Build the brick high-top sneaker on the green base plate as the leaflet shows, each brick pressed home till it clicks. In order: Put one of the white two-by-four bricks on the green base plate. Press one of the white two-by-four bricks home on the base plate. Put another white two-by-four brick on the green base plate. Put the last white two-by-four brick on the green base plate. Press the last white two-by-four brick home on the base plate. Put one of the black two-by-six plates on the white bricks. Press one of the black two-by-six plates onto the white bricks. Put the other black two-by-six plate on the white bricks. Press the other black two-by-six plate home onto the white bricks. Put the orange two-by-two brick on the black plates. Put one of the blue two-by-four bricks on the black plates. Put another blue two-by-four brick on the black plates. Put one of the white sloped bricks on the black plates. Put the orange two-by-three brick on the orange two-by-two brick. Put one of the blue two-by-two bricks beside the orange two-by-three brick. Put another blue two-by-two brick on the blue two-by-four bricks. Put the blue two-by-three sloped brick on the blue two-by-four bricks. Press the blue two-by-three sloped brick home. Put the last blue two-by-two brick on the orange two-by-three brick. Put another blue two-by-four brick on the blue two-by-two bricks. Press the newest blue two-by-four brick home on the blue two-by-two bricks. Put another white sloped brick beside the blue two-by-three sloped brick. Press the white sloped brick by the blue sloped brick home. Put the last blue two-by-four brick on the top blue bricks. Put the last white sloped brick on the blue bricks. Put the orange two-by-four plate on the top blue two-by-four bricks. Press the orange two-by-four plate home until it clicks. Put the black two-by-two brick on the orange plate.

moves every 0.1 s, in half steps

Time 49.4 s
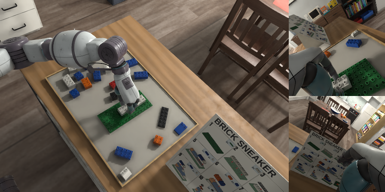C559 R554623246499600500582501557119t521486652i530630654m506630655e505648154 L506702354502600498437503577013t521465653i523419655m509444579e391689404

L500506500
L501506498500496500500
hold
L500502500500502500500
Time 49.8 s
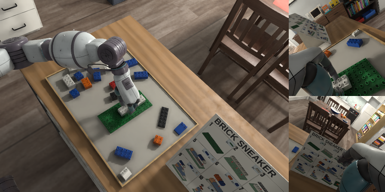C559 R554623246499600500582501557119t521486652i530630654m506630655e505648154 L506702354502600498435503576013t521465653i523420655m509444579e390689404

L498504503500508500500
L499510502500504500500
L500516500500498500500
L499522502
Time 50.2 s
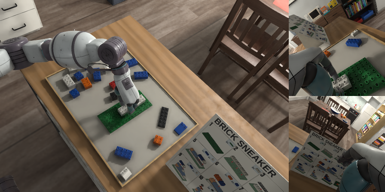C559 R553623246499600500582501557119t521486652i530630654m506630655e505648154 L506702354503600498437504577012t522465653i523419655m509444579e390689404

L499526502
L500528500
L504526498
hold
